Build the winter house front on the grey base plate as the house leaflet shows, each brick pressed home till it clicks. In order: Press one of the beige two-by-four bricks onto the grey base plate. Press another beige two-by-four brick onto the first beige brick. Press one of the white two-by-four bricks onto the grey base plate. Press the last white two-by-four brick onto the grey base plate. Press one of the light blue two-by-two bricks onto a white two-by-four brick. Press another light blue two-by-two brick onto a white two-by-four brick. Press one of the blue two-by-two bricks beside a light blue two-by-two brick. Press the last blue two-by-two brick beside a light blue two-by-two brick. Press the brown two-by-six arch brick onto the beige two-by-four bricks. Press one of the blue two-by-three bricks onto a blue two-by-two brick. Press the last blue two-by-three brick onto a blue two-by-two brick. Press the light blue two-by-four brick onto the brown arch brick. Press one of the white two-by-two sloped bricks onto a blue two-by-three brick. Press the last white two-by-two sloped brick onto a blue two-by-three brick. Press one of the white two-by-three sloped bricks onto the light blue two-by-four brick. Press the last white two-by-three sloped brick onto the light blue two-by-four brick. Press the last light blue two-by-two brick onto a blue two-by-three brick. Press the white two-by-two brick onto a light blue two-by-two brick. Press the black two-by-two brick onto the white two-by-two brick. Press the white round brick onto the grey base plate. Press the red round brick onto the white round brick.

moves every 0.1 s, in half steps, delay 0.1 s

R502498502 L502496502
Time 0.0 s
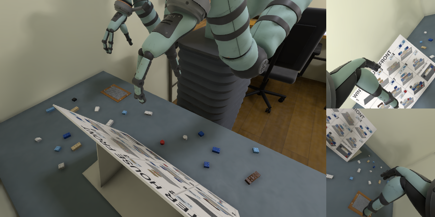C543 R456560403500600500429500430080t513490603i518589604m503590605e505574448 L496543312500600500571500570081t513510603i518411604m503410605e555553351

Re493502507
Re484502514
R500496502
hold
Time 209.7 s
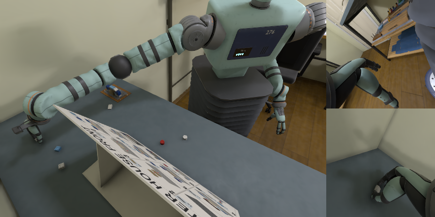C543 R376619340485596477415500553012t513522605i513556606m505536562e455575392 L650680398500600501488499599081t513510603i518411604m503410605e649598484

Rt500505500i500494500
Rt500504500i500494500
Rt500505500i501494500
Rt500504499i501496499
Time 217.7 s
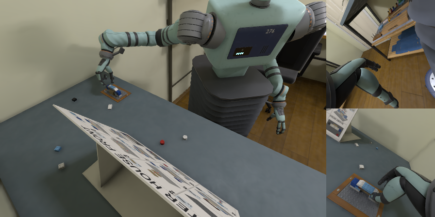C543 R429607413520596482432500426014t513520604i513559605m506536561e496578475 L650680398500600501488499599081t513510603i518411604m503410605e649598483

R513490450511546509500e497512492
R515496444513552508500e481500491
R514496442515554508500e457492482
R512496442515554506500
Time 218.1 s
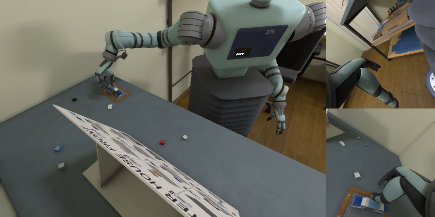C543 R431605403509599487412501452015t513520604i513559605m506537562e494580474 L650680398500600501488499599081t513510603i518411604m503410605e649598484

R511498444513552504500
R509502450512546502500
R508508457510540503500
R506518471508530501500
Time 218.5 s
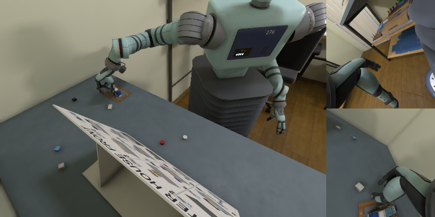C543 R433605391501600496401501488015t513520604i513559605m506537562e478574466 L650680398500600501488499599081t513510603i518411604m503410605e649598484

R504526483504518501500
R503526492502508500500e494520483
R503520495e501518492
R502510500e504510499
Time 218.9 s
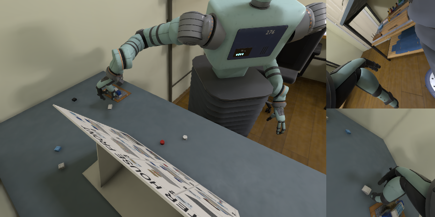C543 R434611387500600500400500503015t513520604i513559605m506537562e471574459 L650680398500600501488499599081t513510603i518411604m503410605e649598484

Re502504498
hold
hold
hold
R501508494
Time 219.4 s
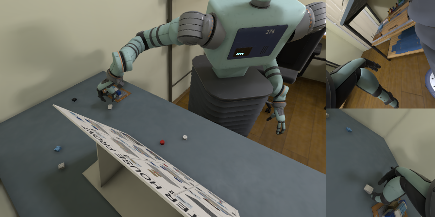C543 R434613386500600500400500504015t513520604i513559605m506537562e472575459 L650680398500600501488499599081t513510603i518411604m503410605e649598484

R501520490500498500500
R499520492
R502518498
R502514500
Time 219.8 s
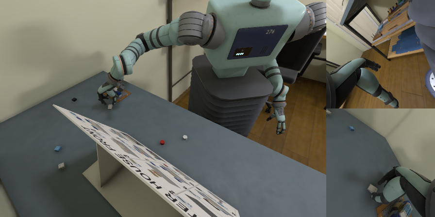C543 R434616385500600501400500503015t513520604i513559605m506537562e472578458 L650680398500600501488499599081t513510603i518411604m503410605e649598484

R502508500
R502502500
hold
hold
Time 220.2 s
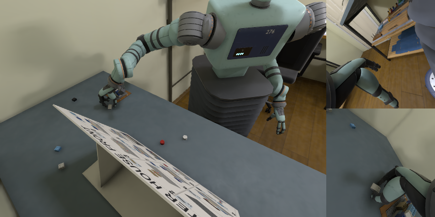C543 R434619385500600500400500503015t513520604i513559605m506537562e473579458 L650680398500600501488499599081t513510603i518411604m503410605e649598484

Rt500501500i500498500
Rt500504500i500496500
hold
Ri500496500
Rt499503500i500496500
Ri500496500
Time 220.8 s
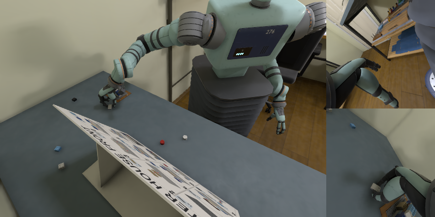C543 R434619385500600500400500503009t513524604i513555605m506537562e473579458 L650680398500600501488499599081t513510603i518411604m503410605e649598484

Rt499503500i500496500
Rt500503500i500496500
Rt500501500i500498500
Rt501506499i501493498m500500498
Rt501511497i502489496m500500497
